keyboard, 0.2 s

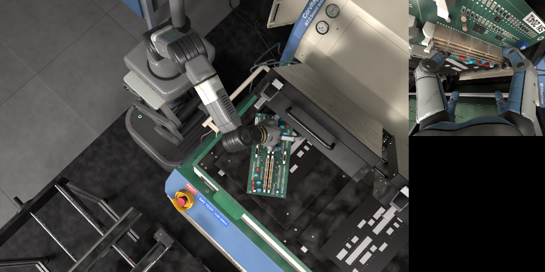R 251 1185 364, 70 64 32, 19 -60 78, 113, tips 0 -64 123, 64 0 123, 0 63 123, -63 0 123. Camera 1658, 0 96 28, 100 0 0

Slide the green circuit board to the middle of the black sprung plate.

> d9 r1 s3 e3 x1
